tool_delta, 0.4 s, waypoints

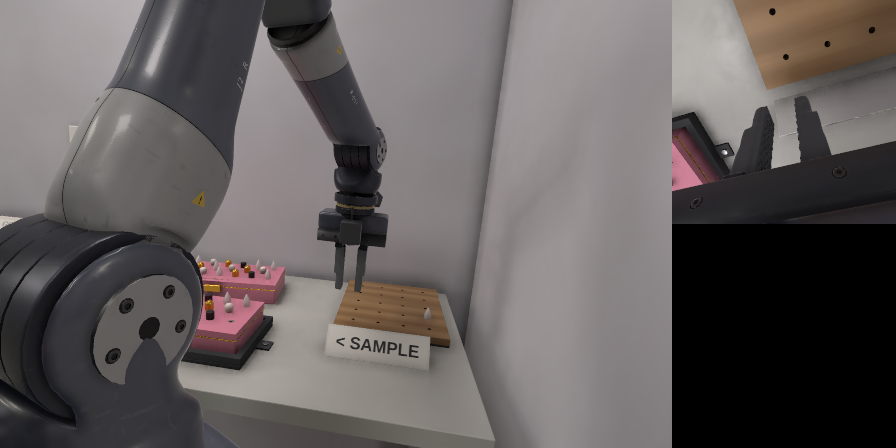R 36 218 607, -1 100 1, 99 1 -17, 21. Base. Camera 1174, 1 19 98, 100 -6 0

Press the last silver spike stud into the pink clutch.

R572640528499500500500 B500500500
